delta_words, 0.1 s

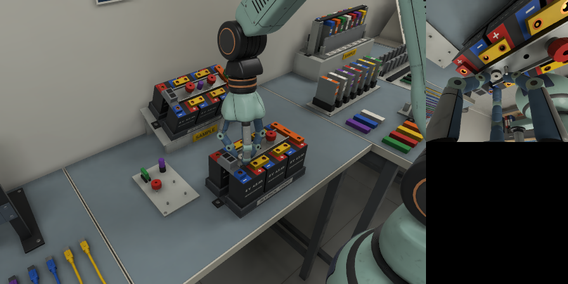R 65 454 531, 4 97 -25, 90 -15 -41, 27, tips 0 -22 146, 18 10 147, -19 11 146. Base. Camera 584, -1 62 79, 100 1 0

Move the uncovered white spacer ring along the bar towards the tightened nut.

R down 3 open 1t500500500i500500500m500500500
